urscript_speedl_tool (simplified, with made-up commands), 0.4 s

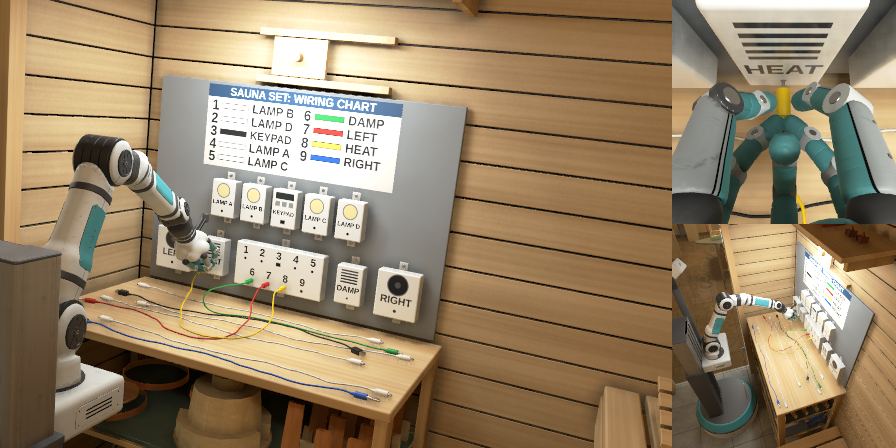R -336 509 1926, 25 74 63, 33 55 -77, 18, tips 0 -24 147, 24 -8 147, 4 5 145, 13 -17 93, -6 -2 145. Base. Camera 609, 2 17 98, 99 -11 0

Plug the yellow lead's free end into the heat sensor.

speedl(in_tool([0.002, -0.004, 0.003, 0.25, 0.19, 0.00]), a=5)
rq_move(226)
set_thumb([0.000, 0.000, 0.000])
set_index([0.000, 0.000, 0.000])
set_middle([0.000, 0.000, 0.000])
set_ring([0.000, 0.000, 0.000])
set_little([0.000, 0.000, 0.000])
set_base([0.000, 0.000, 0.000])
